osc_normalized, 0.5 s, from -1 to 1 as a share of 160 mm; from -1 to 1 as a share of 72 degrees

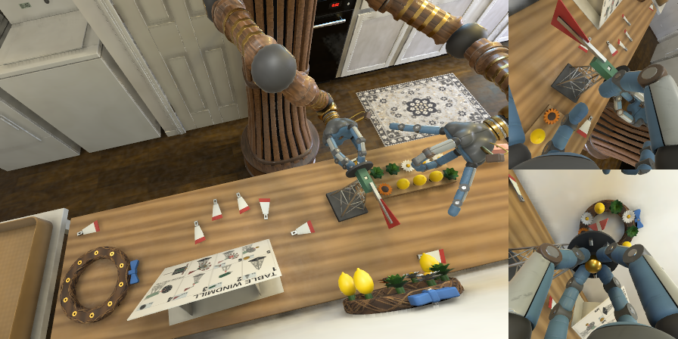R 670 84 1038, 100 6 -1, 6 -91 41, 21, tips 0 -20 179, 20 -1 179, 0 20 179, -20 0 179. L 760 202 1112, 4 -76 -64, 5 -64 77, 30, tips 0 24 163, 146 0 158, 0 -25 163, -146 0 157. Base. Camera 989 -268 1754, -47 2 -88, 20 98 -9

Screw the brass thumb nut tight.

[-0.016, -0.003, -0.002, -0.146, -0.008, 0.000, 0.70, 0.000, -0.050, 0.008, 0.055, 0.000, 0.008, 0.001, 0.056, 0.008, -0.056, 0.000, 0.008, 0.000, 0.000, 0.000, 0.000, 0.000, 0.000, 0.70, 0.000, 0.000, 0.000, 0.000, 0.000, 0.000, 0.000, 0.000, 0.000, 0.000, 0.000, 0.000, 0.000, 0.000, 0.000]
